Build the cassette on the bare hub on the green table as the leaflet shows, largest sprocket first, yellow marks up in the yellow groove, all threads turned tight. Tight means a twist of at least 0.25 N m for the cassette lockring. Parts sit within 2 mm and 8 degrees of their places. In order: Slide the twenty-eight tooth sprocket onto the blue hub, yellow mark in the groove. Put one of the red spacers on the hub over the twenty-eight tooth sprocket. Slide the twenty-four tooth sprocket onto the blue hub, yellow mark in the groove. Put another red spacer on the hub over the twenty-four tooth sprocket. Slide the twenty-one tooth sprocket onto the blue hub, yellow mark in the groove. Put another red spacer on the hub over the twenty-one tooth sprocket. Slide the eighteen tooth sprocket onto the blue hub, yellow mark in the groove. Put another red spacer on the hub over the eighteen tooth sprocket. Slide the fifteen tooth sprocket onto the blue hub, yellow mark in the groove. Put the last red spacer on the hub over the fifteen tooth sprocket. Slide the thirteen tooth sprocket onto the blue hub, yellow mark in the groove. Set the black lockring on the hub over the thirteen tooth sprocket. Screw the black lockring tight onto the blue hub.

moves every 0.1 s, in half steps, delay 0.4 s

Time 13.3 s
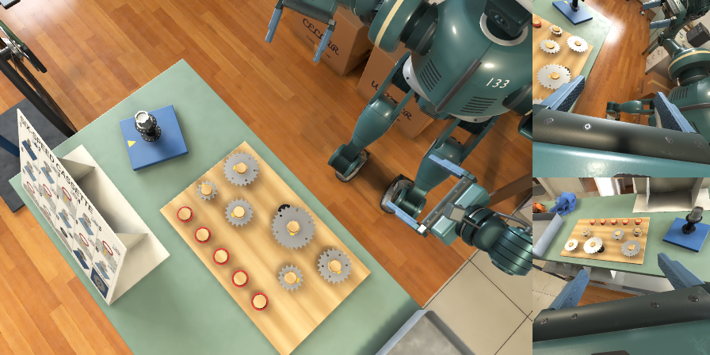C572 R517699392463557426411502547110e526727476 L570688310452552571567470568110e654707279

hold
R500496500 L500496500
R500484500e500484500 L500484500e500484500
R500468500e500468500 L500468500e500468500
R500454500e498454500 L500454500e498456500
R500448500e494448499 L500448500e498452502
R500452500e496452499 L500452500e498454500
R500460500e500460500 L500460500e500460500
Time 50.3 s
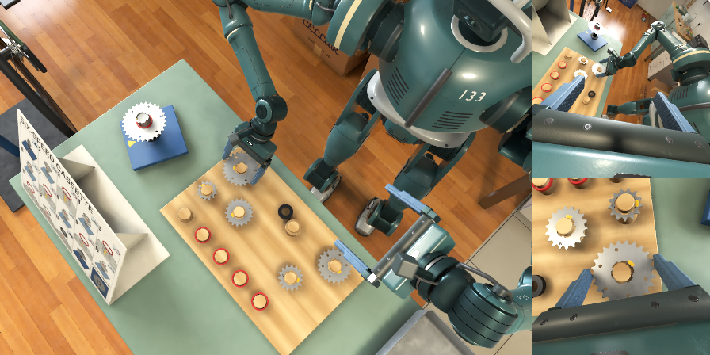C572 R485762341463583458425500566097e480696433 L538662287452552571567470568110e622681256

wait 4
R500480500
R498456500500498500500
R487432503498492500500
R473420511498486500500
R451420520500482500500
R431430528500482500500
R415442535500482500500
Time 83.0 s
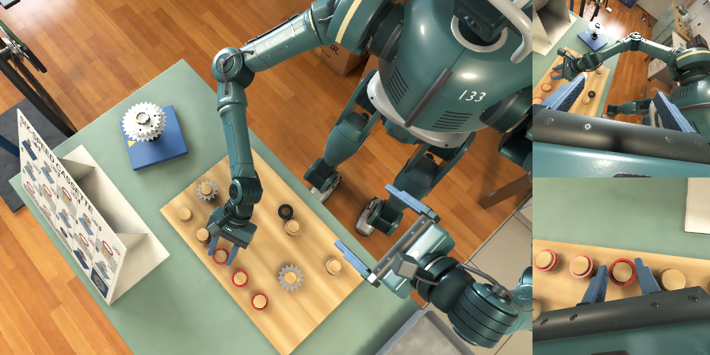C572 R474760281469573439411500545042e482713390 L538662287452552571567470568110e622681256

R452446578500512500500
R449456583500512500500
R448466587500510500500
R448472589500510500500
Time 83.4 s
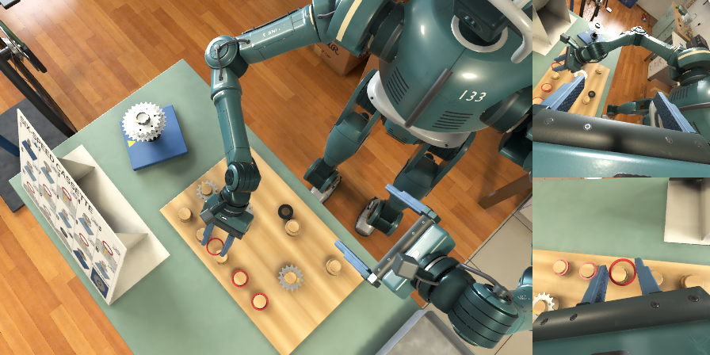C572 R471745287466573441413500550042e478707393 L538662287452552571567470568110e623681256

R448476591500512500500
R448480591500512500500
R445482593500512500500
R447484593502510500500
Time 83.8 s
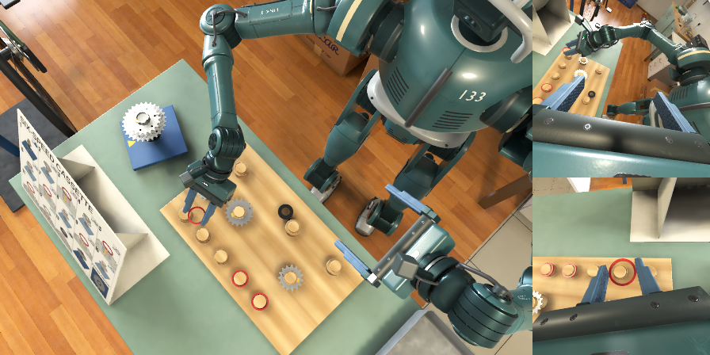C572 R460736305462573444417500556042e475700410 L538662287452552571567470568110e622681256

R447486593502510500500
R447488593500512500500
R445490594500512502500
R445492594500512502500
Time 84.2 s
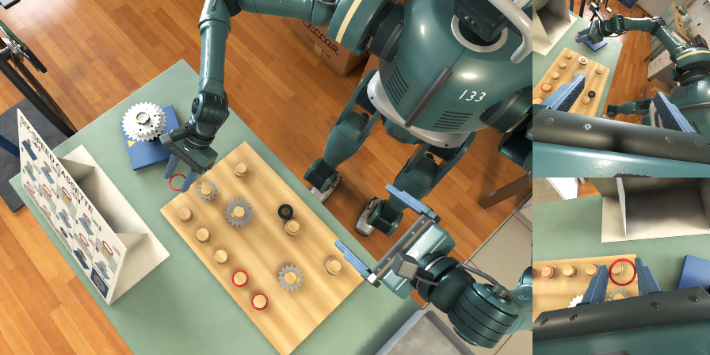C572 R448733324457573447423500563042e477692427 L538662287452552571567470568110e623681256

R447496595500512500500
R447500593500512500500
R453504584500510500500
R460510571502508500500e519482525
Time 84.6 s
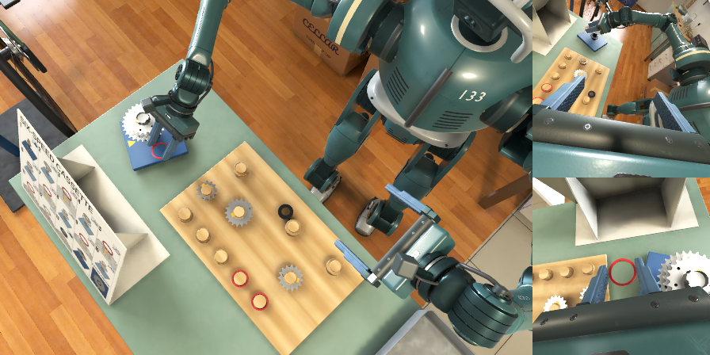C572 R436731344452573451428500570042e482681441 L538662287452552571567470568110e623681256

R473516547502506500500
R484520525
R494516511500502500500
hold
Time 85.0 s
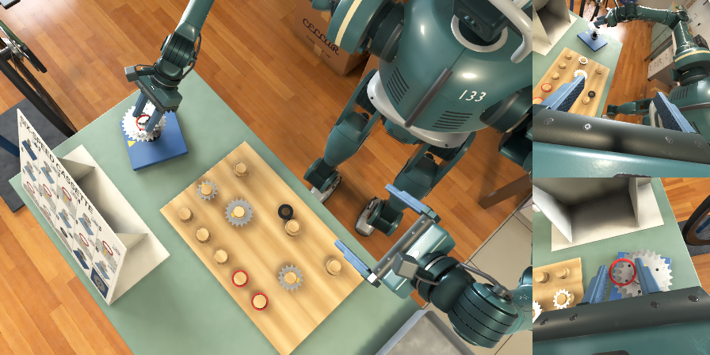C572 R425731362449573455434500575042e488672450 L538662287452552571567470568110e623681256

R500500500
hold
hold
R500504500
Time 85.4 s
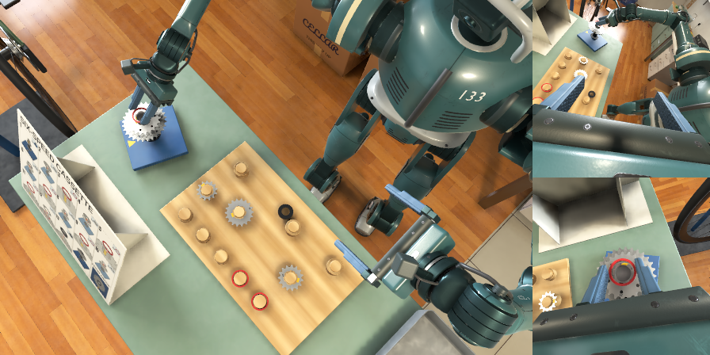C572 R422735367448573456436500577042e490672452 L538662287452552571567470568110e622681256

R502508500
R500508500
hold
R500502498
R500502498
R502502498
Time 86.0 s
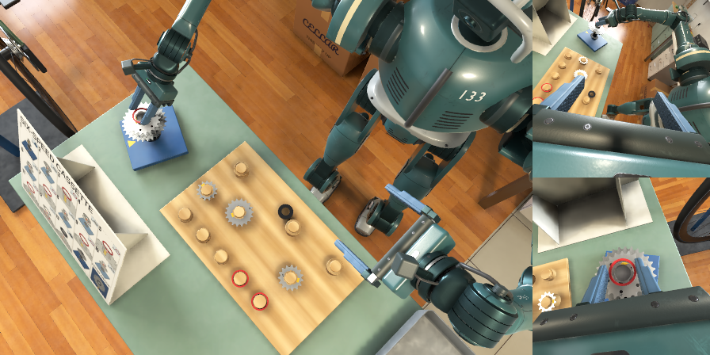C572 R422735367448573456436500577042e490672452 L538662287452552571567470568110e622681256

R502502500
R502502502
hold
R500500502
